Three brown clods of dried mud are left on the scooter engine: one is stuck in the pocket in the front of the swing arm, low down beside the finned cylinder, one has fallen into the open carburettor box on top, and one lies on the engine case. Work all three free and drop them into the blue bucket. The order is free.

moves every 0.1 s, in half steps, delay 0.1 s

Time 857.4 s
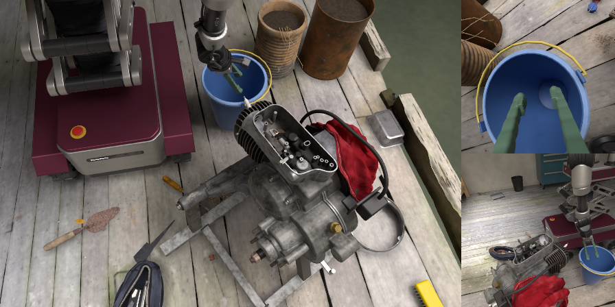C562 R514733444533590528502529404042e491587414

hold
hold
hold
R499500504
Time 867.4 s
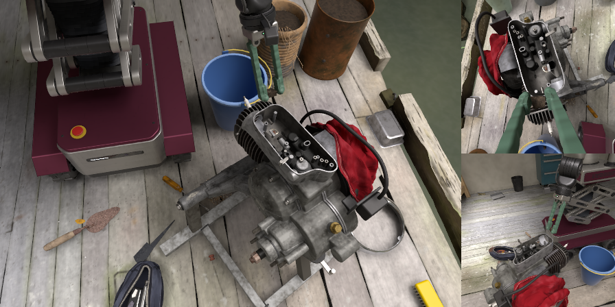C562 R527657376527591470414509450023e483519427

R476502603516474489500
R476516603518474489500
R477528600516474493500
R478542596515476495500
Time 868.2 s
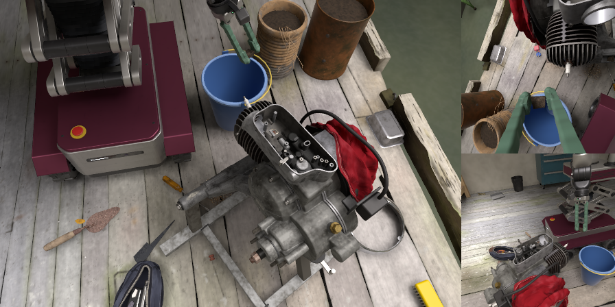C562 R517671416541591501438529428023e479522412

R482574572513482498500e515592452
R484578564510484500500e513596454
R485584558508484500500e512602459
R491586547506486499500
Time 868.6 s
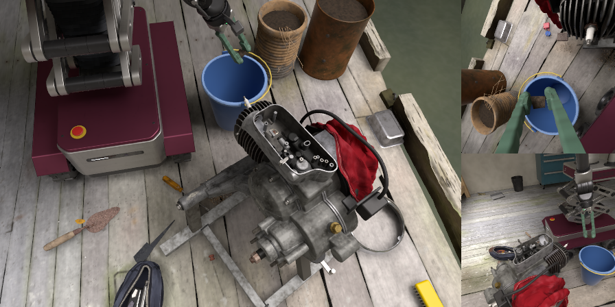C562 R514687431540590514448536423023e485539408

R493588539506490501500
R496588530504492503500
R498590524502492502500
R498592522502492502500
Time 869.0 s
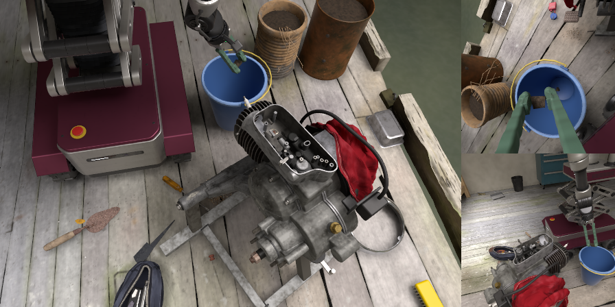C562 R513710439538590522454538420023e489566406

R498592520504492501500
R498592520504492501500
R499584518502492502500
R498550512
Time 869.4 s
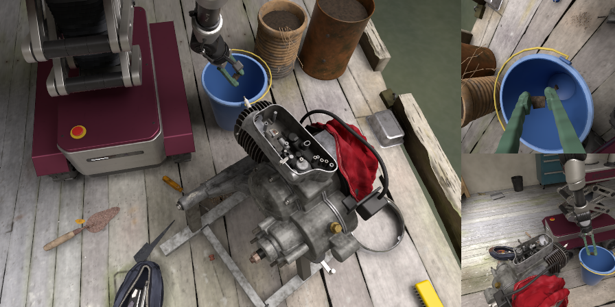C562 R512730444535590526459540418023e487586406

R499514504
hold
R500498502
R498498502500500500519
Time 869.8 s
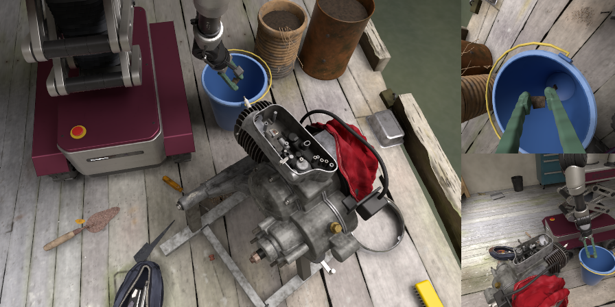C562 R512732444535590526459539418023e487588407

hold
R500498502
hold
hold
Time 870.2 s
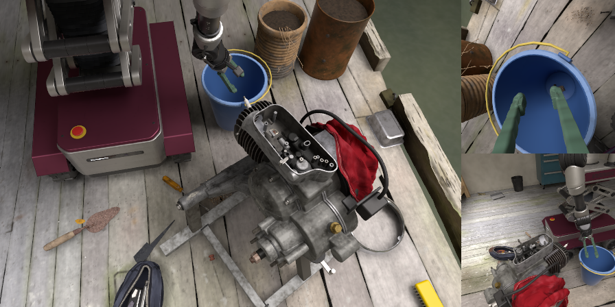C562 R512732444535590526459540418043e487588406

hold
hold
hold
hold
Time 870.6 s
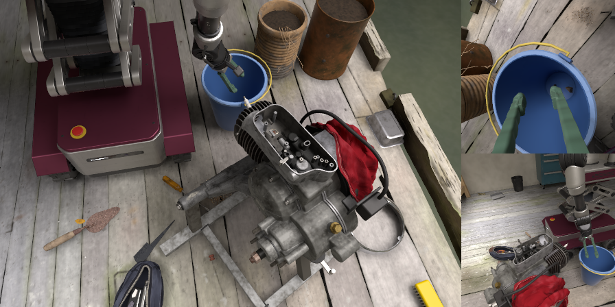C562 R512732444535590526459540418043e487588406

hold
R498492500500502500484
R492458488497506506500e503460493
R485424471492512511500
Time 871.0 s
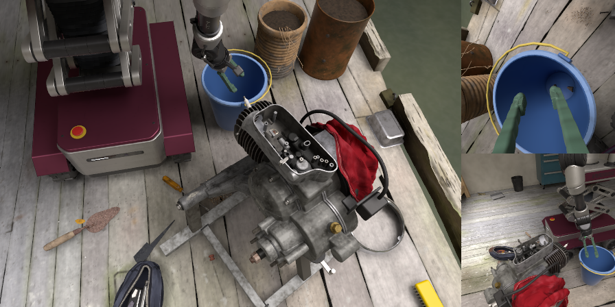C562 R512729442534591525457538418027e488584407

R476418453490516512500
R467434437490520512500
R462458420488522512500
R460482409488522510500
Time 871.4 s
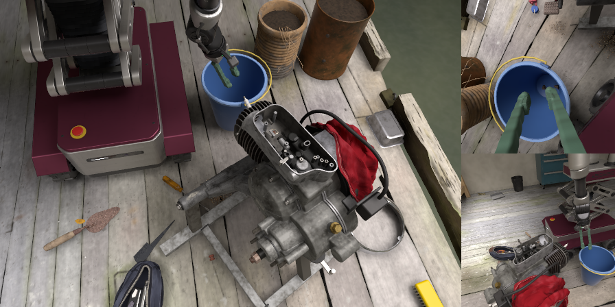C562 R505714429529595512443527423027e490565408

R459494405488522510500
R457498402486520510500
R462500401484520507500
R466504402485518503500
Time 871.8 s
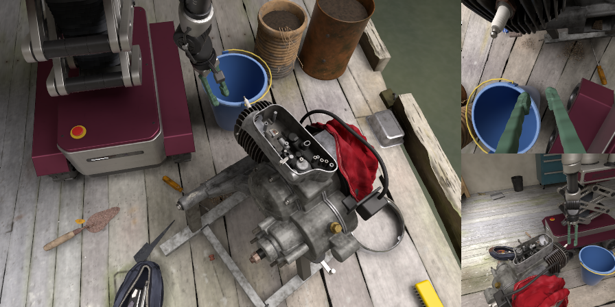C562 R497714410524597501431518430027e488563404

R470510401484516501500e485518473
R472514401482516501500e486526475
R473516403482514501500e486532477
R476522402480514500500e488540477
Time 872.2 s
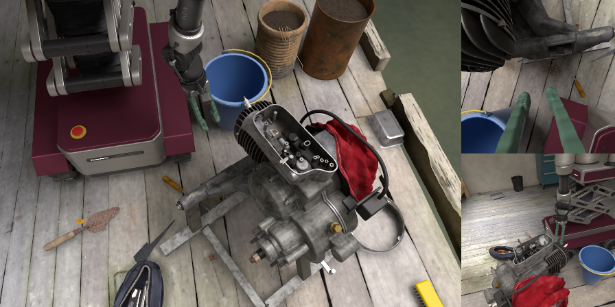C562 R490716385522596485422508438027e485566399

R486540414476512496500e495564493
R502548427473510491500e502586511
R512568449472506489500
R520568469474502487500
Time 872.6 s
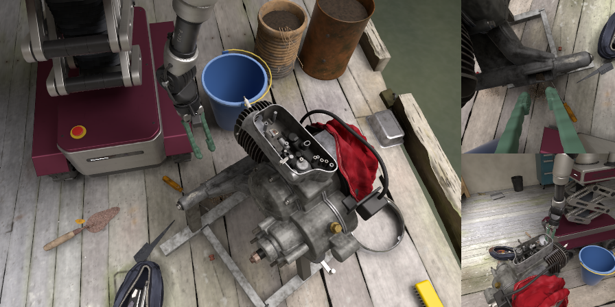C562 R489726370524592469418502443027e485576400

R513542486481500490500
R507514497
R502500502
hold
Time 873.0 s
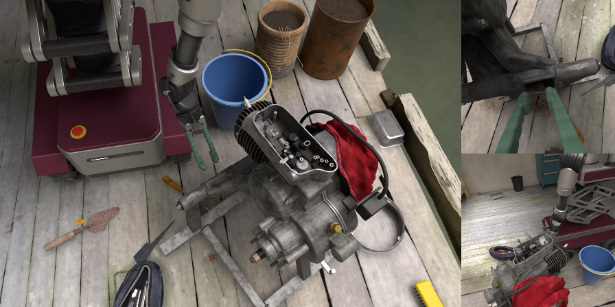C562 R491733366529587459418501443027e487590407

R500502502
R507516493
R513532484
R514540478
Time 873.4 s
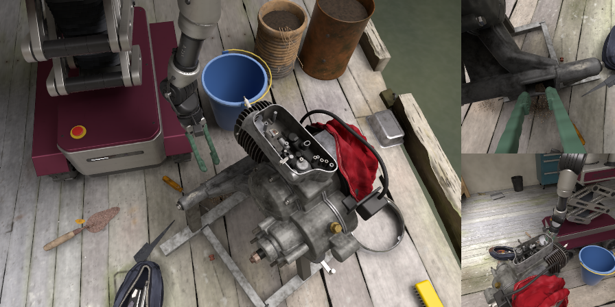C562 R493737364529587459418500443027e486594406

R512538480500500502500
R511528486
R508520489
R506516491
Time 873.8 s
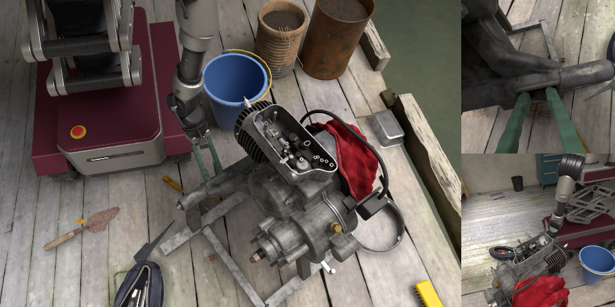C562 R495744361528587459418500443027e484600406

R505512493
R505510493
R505510493
R505510493
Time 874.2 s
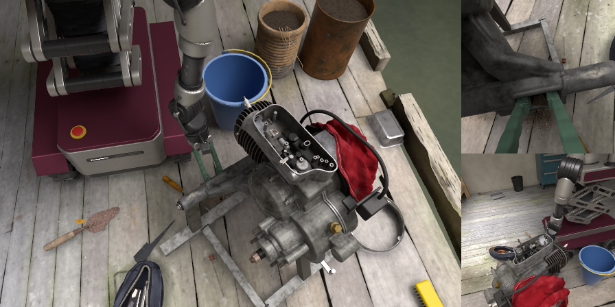C562 R496747358528587459418500443027e481604405

R503510494
R501506496
R500504498
hold
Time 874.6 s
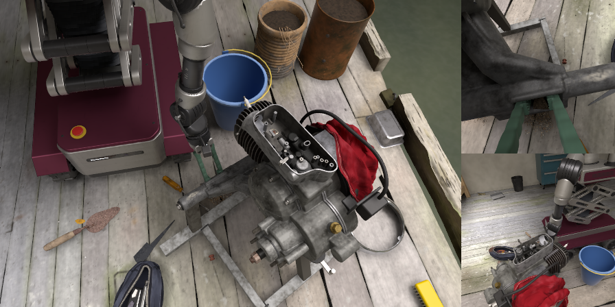C562 R497748358528587459418500443026e481605405

hold
R500504500498500500490
R500504500498500500490
R500504500500500500490
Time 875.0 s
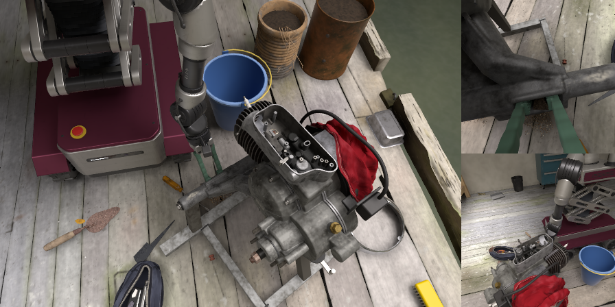C562 R497748357528587459418499443020e481605405

R500504502500500500482
hold
hold
hold
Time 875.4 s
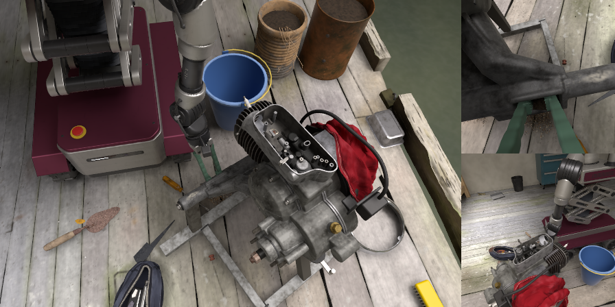C562 R497748357528586459418499443017e481605405

hold
R502502502505496495500
R504502503508492487500
R507502503509490483500
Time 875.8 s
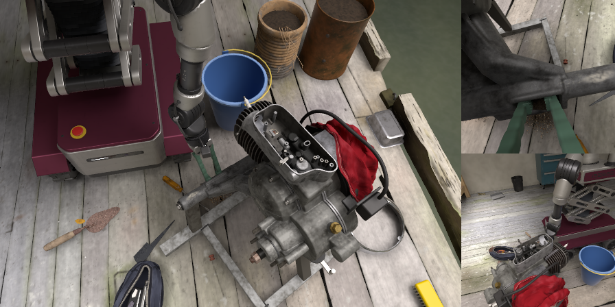C562 R497748357532586461419503441017e479605402

R509504504512488482500
R510504502514488482500
R510506502515488483500
R510506502516486481500
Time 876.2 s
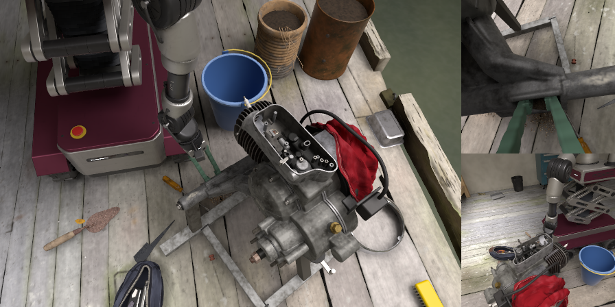C562 R497748358542585468424513436018e471605392

R510506500516486479500
R510506500518486479500
R510508500518486479500e417536446
R511508498518488479500
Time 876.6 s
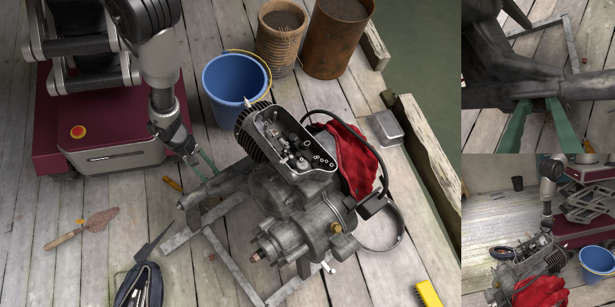C562 R496748358551582476430524432019e464605385

R511510498518488481500
R511510494521500486500
R511514494
hold
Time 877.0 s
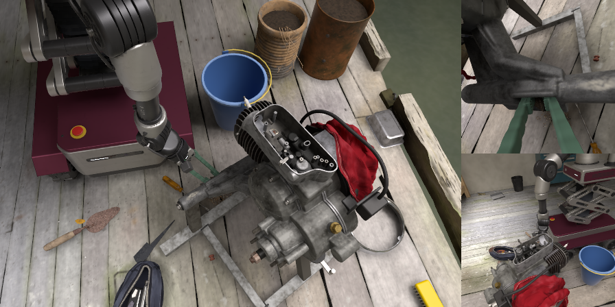C562 R496747359559579485437535430012e454607377

hold
R513514494497506506518
R513514496491512515500
R513512498488514520500
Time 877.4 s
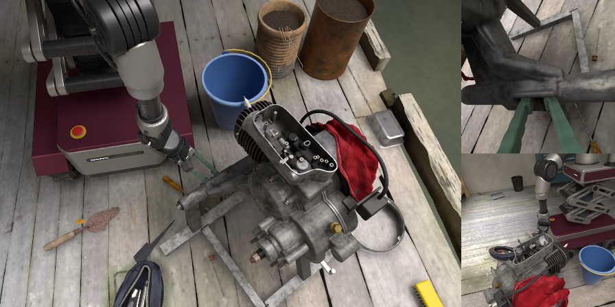C562 R497747359555581480433529432022e459606380

R507510497488514520500
R505508497488516520500
R502506498488516522500
R502504500488516522500
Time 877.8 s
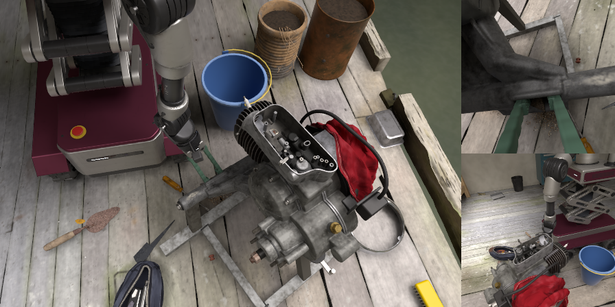C562 R497748358539586466422510438030e473604394

R502500502488514518500
R501498504492508511500
hold
hold
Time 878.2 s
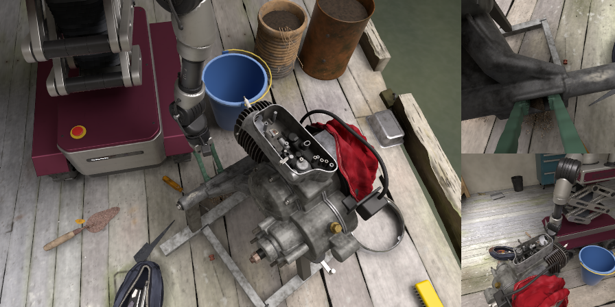C562 R497748358529586459418500443030e481604404

R499500506
R497500507
R497502507
R499504506
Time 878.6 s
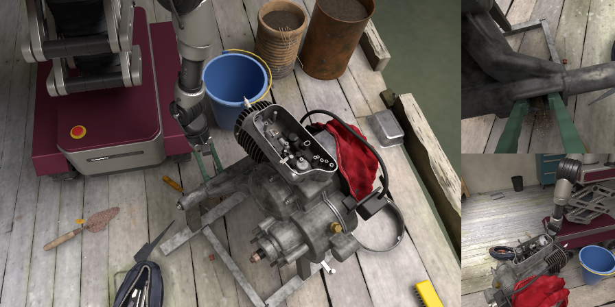C562 R496748358529586459418500443030e481605404

hold
hold
R499502504500500500490
R499502504500500500490
R499502504500500500490
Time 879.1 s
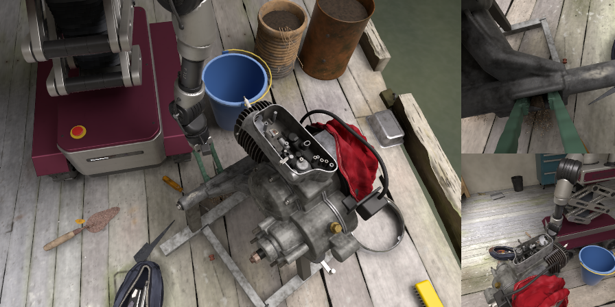C562 R496748359529586458418500443025e481605405

R502502502502500500479
hold
hold
hold
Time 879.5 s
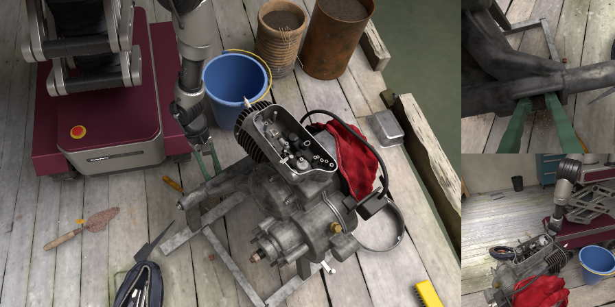C562 R496748359528587459418500443019e481605404

hold
R499498504
R499496504
R497492504
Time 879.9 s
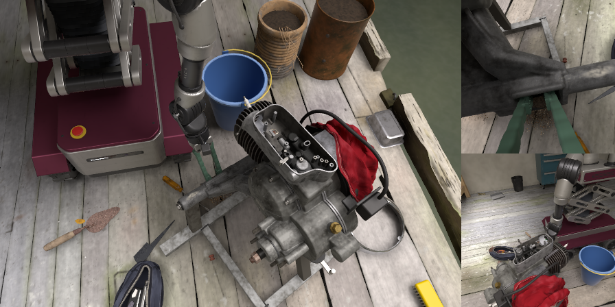C562 R496748359528587459418500443019e481604404

R495490505
R495490507
R497492507
R497494504
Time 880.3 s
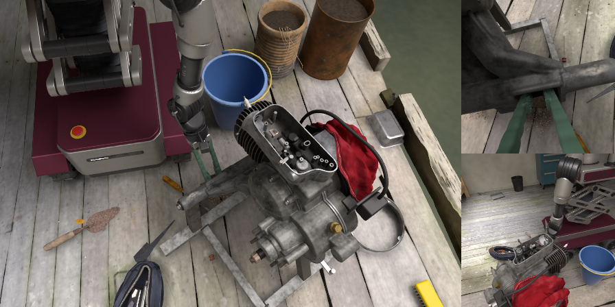C562 R495746360528587459418500443019e481603404

hold
R500498502
hold
hold
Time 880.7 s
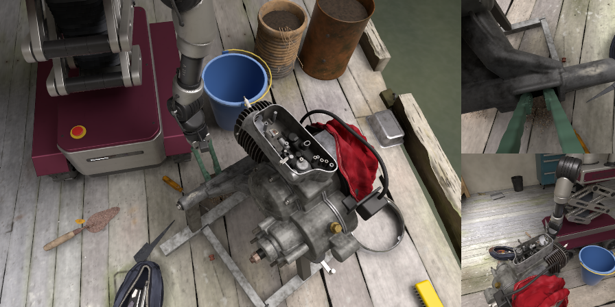C562 R495746360528587459418500443019e481602404

hold
R497494506
R492490511
R491484515
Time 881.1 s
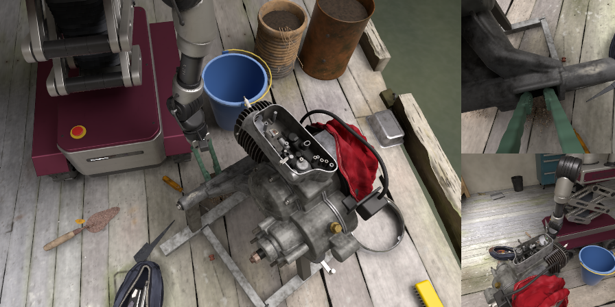C562 R494745361528587459418500443019e482601404

R491478515
R488470518
R486462522
R483452525504500503500
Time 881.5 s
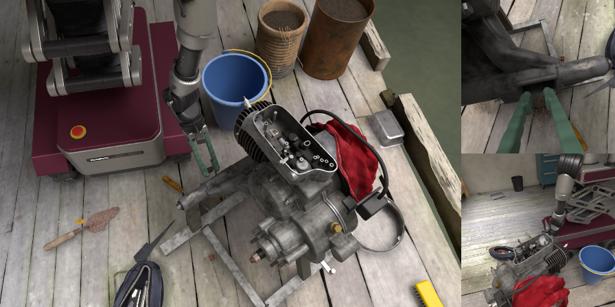C562 R492739365529587459418500443019e484595405

R483442527509500506500
R484430530517500509500
R487424538522500512500
R495430558524496511500e486412465
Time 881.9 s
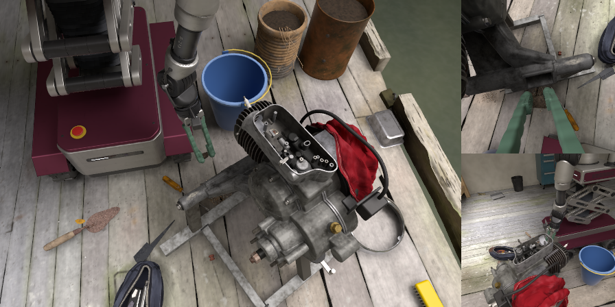C562 R488725372523592469418501443019e485577400

R504444576525490509500e487430473
R515462592524486504500
R524474600520486502500
R527482605518486501500
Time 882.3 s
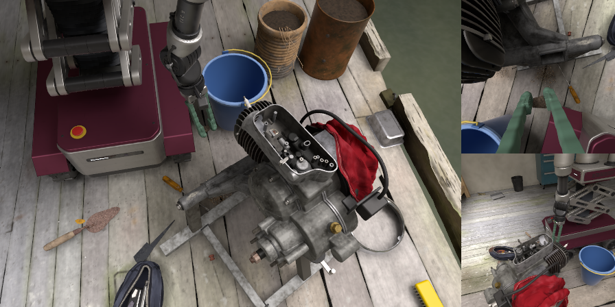C562 R491715391522597486423508437019e486564401

R529486603518484499500
R531490604519482497500
R536494602515480495500
R540500601514480492500
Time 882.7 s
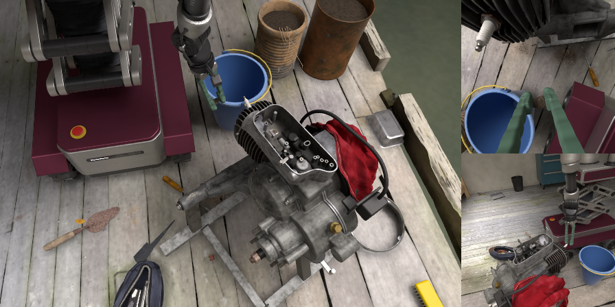C562 R497713410523597500431516430019e487562403

R542504602514478490500
R541512597514478490500
R539522595514478490500
R534538578512480490500e491566484
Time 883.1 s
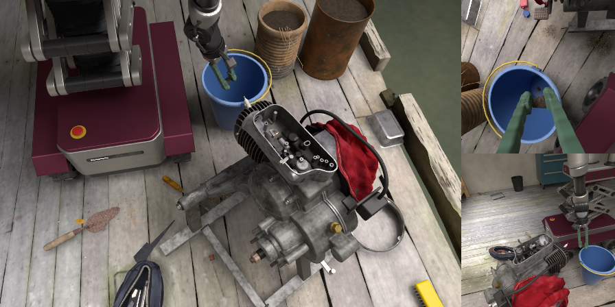C562 R506716431528595513444527422019e490566408

R525554560510484488500e482584474
R520568546510488488500e472598464
R518568536510490490500e466596463
R508544520505494493500e470562466
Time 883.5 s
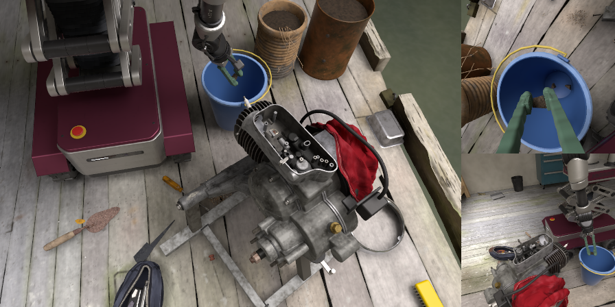C562 R513730445534591526458539418019e488586407

hold
hold
hold
R498500502500500500531
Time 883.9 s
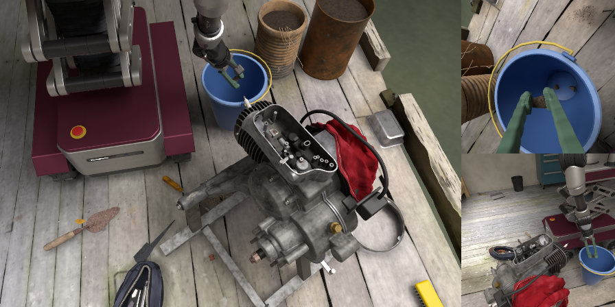C562 R513732445535590526459540418019e487588406

hold
hold
hold
hold
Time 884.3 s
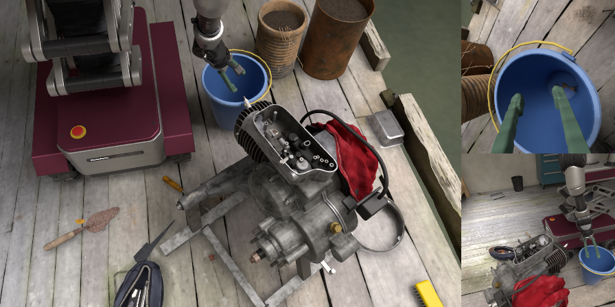C562 R513732445535590526459540418050e487589406

hold
hold
hold
hold
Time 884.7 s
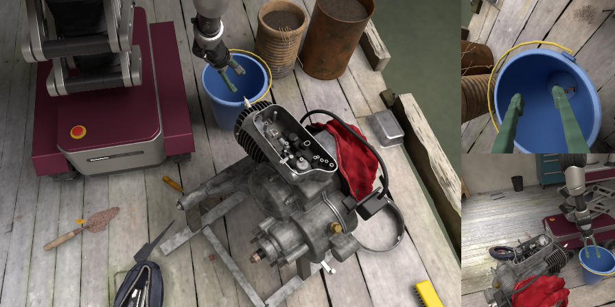C562 R513732445535590526459540418050e487589406

hold
R501458496498500502540
R502416490497500504540
R503400486495500503540
